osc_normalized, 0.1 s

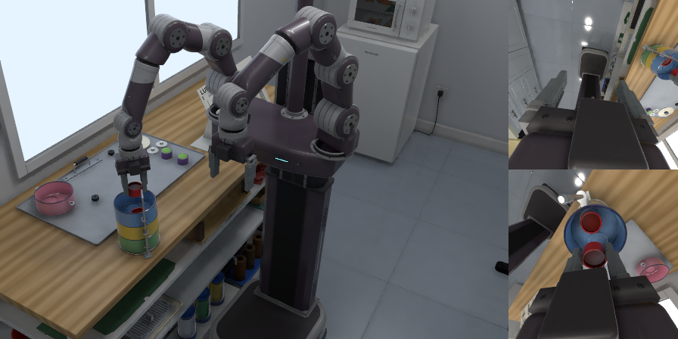R 403 -292 206, 0 0 -100, 79 -61 0, 45. L 410 57 387, 0 0 -100, 0 -100 0, 94. Base. Camera 1352 652 1174, -72 -41 -56, -51 86 4

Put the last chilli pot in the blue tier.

[-0.001, -0.023, -0.016, 0.000, 0.000, 0.000, 0.21, 0.000, 0.000, 0.000, 0.000, 0.000, 0.000, -1.00, 0.000, 0.000, 0.000]
